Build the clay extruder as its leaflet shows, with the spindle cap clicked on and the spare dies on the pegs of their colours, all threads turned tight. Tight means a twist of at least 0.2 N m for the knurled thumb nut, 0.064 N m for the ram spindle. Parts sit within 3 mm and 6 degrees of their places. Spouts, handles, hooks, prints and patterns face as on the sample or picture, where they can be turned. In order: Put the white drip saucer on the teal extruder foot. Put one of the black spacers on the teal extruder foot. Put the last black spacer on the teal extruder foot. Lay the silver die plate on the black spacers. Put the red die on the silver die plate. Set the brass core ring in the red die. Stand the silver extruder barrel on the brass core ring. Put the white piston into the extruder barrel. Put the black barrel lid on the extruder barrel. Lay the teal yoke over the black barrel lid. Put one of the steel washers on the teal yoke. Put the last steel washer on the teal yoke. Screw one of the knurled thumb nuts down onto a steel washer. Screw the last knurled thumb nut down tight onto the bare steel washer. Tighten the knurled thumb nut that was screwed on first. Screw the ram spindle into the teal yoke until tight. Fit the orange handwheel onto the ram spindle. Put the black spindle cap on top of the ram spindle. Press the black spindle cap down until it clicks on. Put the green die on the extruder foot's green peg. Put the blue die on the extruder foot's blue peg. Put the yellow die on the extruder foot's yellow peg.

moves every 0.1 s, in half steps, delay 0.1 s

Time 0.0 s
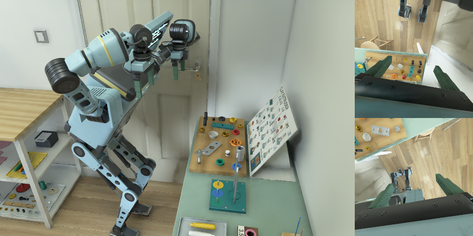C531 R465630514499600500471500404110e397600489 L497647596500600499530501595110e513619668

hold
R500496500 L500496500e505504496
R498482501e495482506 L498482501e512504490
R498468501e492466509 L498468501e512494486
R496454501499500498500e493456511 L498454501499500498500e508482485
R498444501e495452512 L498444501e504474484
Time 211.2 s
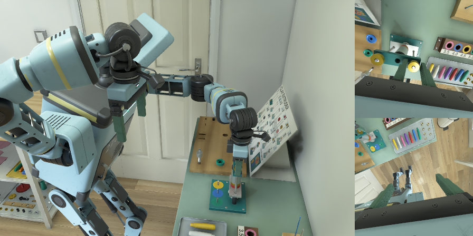C531 R469602406499600500471500404110e398569385 L549680454500600500492500400033e521632526

L500500500500390500500
L500500500500390500500
L500500500500388500500
L500500500500390500500
L500500500500390500500
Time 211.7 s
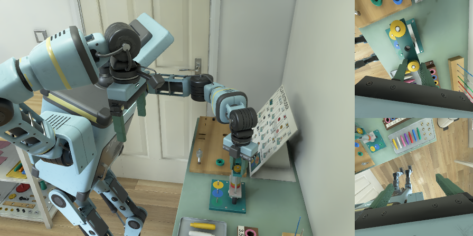C531 R469602406499600500471500404110e398569385 L549680454500600500581500441033e521631526

L500500500500396500500
L500500500500434500500
hold
hold
L500500500499500502467
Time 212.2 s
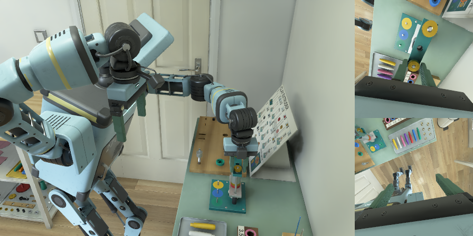C531 R469602406499600500471500404110e398569385 L549680454500600500600500496033e521631526

hold
hold
hold
L502500501501508498500
L502500501501546498500
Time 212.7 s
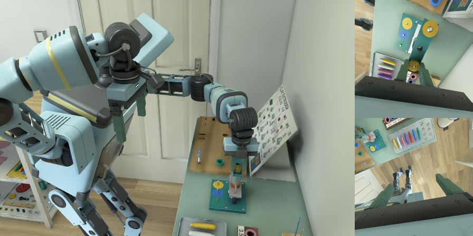C531 R469602406499600500471500404110e398569385 L549680454499600500600501496026e521631526

L502502501500586500500
L502502501500606500500
L502500501500610500500
L502502501500610500500
L503502499500610500500
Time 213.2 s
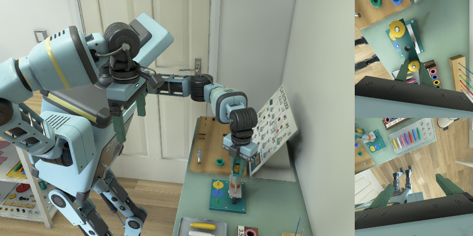C531 R469602406499600500471500404110e398569385 L549680454499600500565501424026e521632526

L503502499500610500500
L503502499498610499500
L503500499498612499500
L503500499498612499500
L503500497498610499500
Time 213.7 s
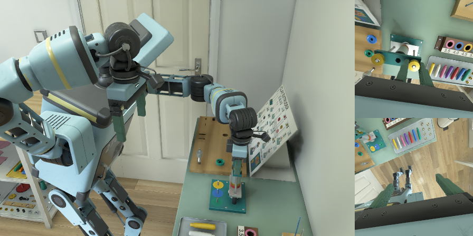C531 R469602406499600500471500404110e398569385 L549680454499600500469500405026e521632526

L503500497498610499500
L503500497498610499500
L503500497499610502500
L503500497499612502500
L501500496497612501500
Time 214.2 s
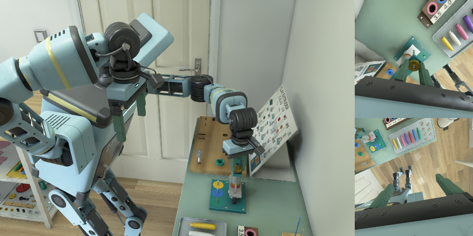C531 R469602406499600500471500404110e398569385 L549680454499600501403500475026e521632526

L501500496497610501500
L501500496497610501500
L501500496498612499500
L501500496498612499500
L499500496499610502500
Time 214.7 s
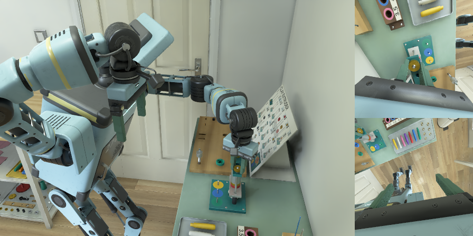C531 R469602406499600500471500404110e398569385 L549681454500600500428500570026e521632526

L499500496499610502500
L499500497500612500500
L499500497498612499500
L499500497499612502500
L499500497499614502500
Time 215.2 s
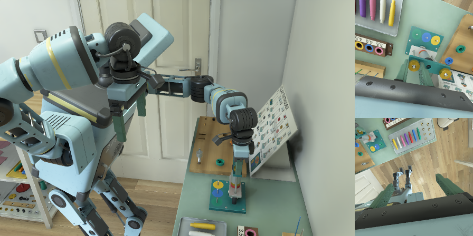C531 R469602406499600500471500404110e398569385 L549681454500600500520500598026e521633526

L498500499500614500500
L498502499498606499500
L500502500500568500500
L500500500500528500500
hold
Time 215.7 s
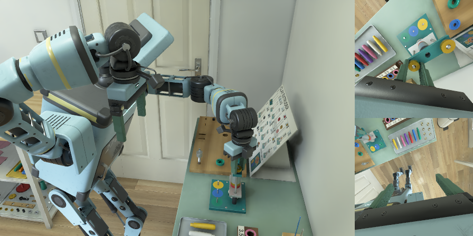C531 R469602406499600500471500404110e398569385 L549681454499600500584500554027e521633526

hold
L500500500500502500510
L500500500500502500508
hold
hold
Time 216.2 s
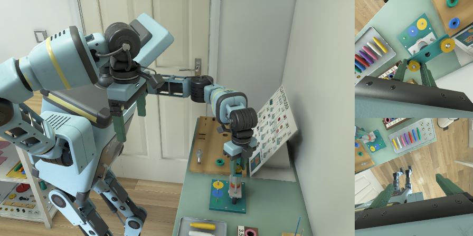C531 R469602406499600500471500404110e398569385 L549681454500600500585500552035e521633526

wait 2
L500482500500498500500
L500464500500494500500
L499460504500482500500
L497470508500472500500
L495478513500464500500
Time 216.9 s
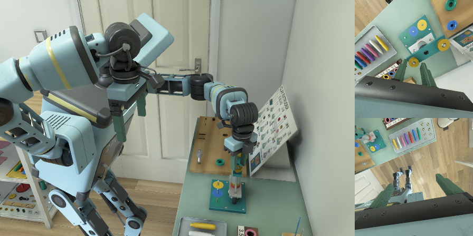C531 R469602406499600500471500404110e398569385 L549675454500600500582500557035e521630526

L491482518500462500500
L490486522500462500500
L489488524500462500500
L489492526500460500500
L491496526500460500500
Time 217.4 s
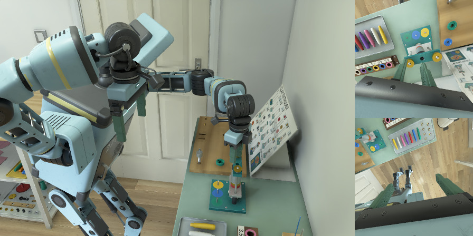C531 R469602406499600500471500404110e398569385 L547670459500600500558500582035e523628532

L490498528500462500500
L492500529500462500500
L493502527500462500500
L494504528499460502500
L498506529499460502500
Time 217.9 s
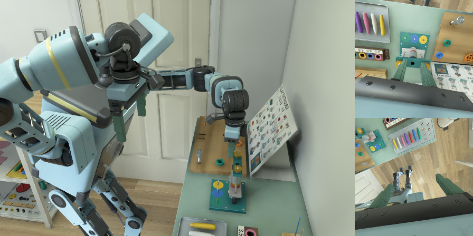C531 R469602406499600500471500404110e398569385 L544670467501600500525500597035e525628540

L501508528500462500500
L507510524502462501500
L514512522502462501500
L517514517500462500500e502498513
L521512512500462500500
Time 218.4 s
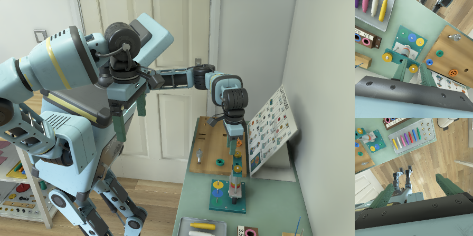C531 R469602406499600500471500404110e398569385 L545672473500600500489500599035e526629547

L525510507500462500500
L525510500500464500500
L522508499500470500500
L515504499500478500500
L509502499501488498500
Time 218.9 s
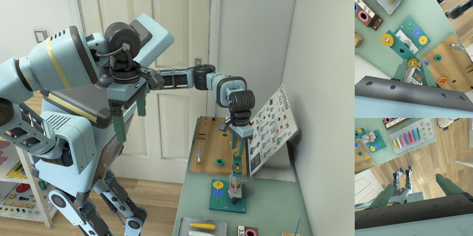C531 R469602406499600500471500404110e398570385 L551675475500600500457500590035e526629547

hold
hold
hold
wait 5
L500512500
L500524500
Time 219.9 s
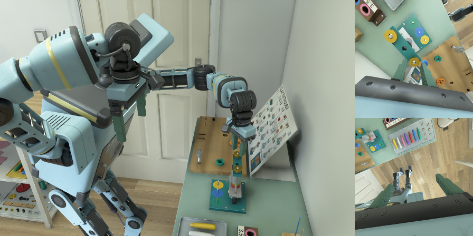C531 R469602406499600500471500404110e398570385 L553675475500600500452500588035e526629547

L499528502
L499520502
L500510500
hold
hold
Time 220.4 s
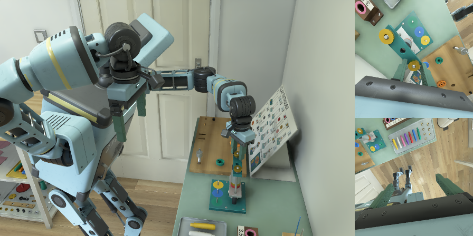C531 R469602406499600500471500404110e398570385 L553680475500600501452500588035e526632547

L500500500499500502465
hold
L500500500500500500500
hold
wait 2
L500500500500538500500
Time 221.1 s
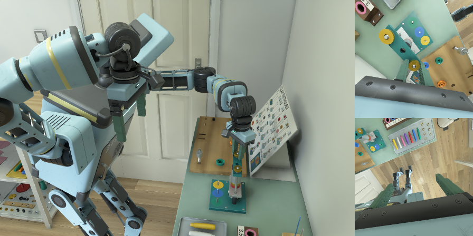C531 R469602406499600500471500404110e398570385 L553680475500600500452500588027e526632547

L500500500500578500500
L500500500500594500500
L500500500500596500500
L500500500500598500500
L500500500500598500500
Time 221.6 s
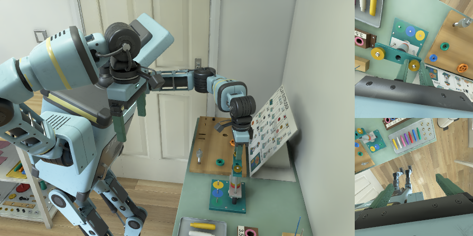C531 R469602406499600500471500404110e398570385 L553680475500600500511500599026e526632547

L500500500502598501500
L499500502502590501500
L499500502500556500500
L500500500500524500500
hold
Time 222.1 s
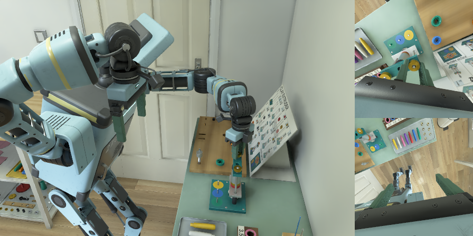C531 R469602406499600500471500404110e398570385 L552680475500600500576500565027e526633547

hold
L502500501500502500510
L502500501500502500508
hold
hold
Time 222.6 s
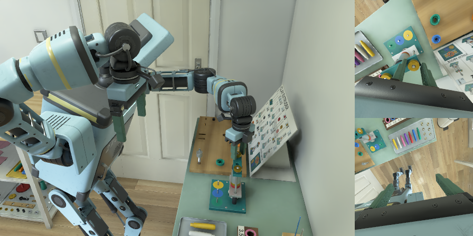C531 R469602406499600500471500404110e398570385 L553680475500600500578500563035e526633547

hold
hold
L497482501
L497466503500496500500
L486468514500484500500
L476484525500474500500
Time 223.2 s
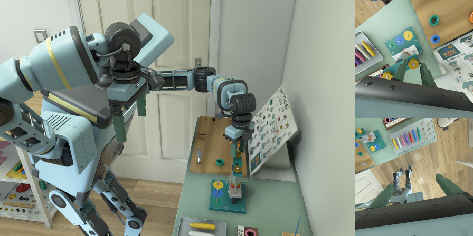C531 R469602406499600500471500404110e398570385 L552677475500600500578500563035e526631547

L469496534500468500500
L468504537500464500500
L466512537500462500500
L466516535500462500500e498504548
L466516535500464500500e497504545
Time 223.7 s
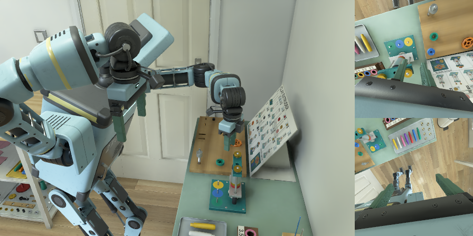C531 R469602406499600500471500404110e398570385 L545676484501600500556500583035e526631558

L468516535499464502504e496504541
L469518534499464502500
L468522535500464500500
L469522534500464500500
L469522534499462502500
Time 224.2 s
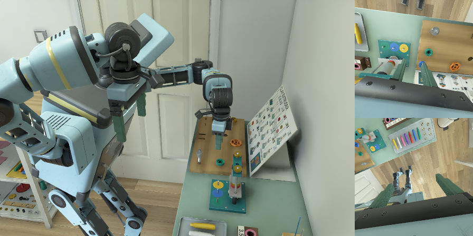C531 R469602406499600500471500404110e398570385 L536681493501600500525500597039e525633569

L469524534501462503500
L469524534502464501500
L470524532500464500500
L470524532500464500500
L472526532500464500500
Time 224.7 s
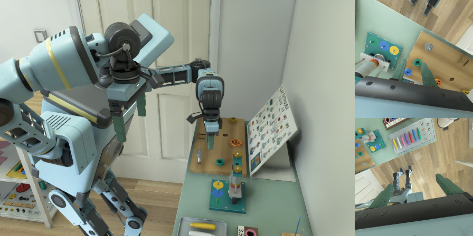C531 R469602406499600500471500404110e398570385 L528687502501600500491500600039e523636579

L472526532500464500500
L472526530500464500500
L474526527500468500500
L483520519500476500500
L490512511500486500500
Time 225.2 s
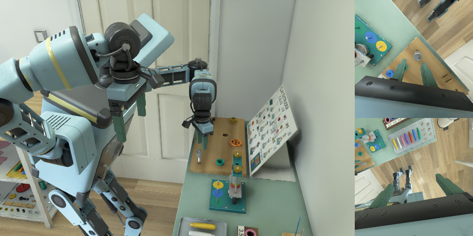C531 R469602406499600500471500404110e398570385 L520694510501600500459500591039e519640587

L496506505500494500500e497496508
L497502501
hold
hold
hold
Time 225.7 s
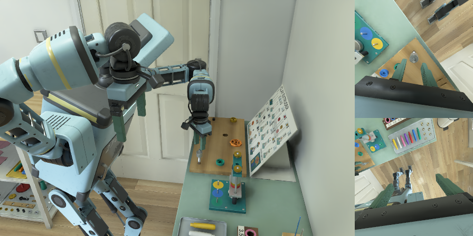C531 R469602406499600500471500404110e398570385 L519696512501600500453500588039e519640589

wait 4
L500518500
L500536500
L499546502
L500544500
L500534500
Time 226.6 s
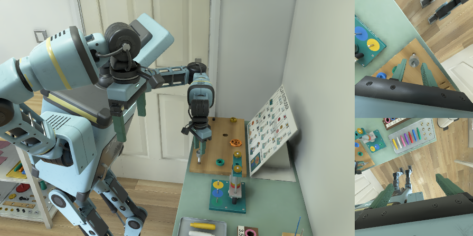C531 R469602406499600500471500404110e398570385 L519703512501600500453500588039e519643589

L500522500
hold
hold
L500500500
L500500500500500500461
hold
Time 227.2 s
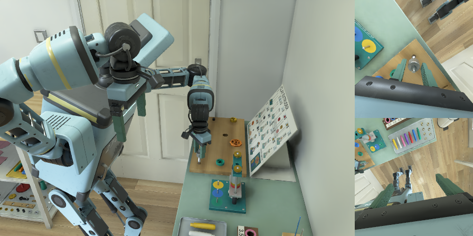C531 R469602406499600500471500404110e398570386 L519707512501600500453500588039e518646589

hold
hold
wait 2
L500480500
L501460496500498500500
L509452486500486500500
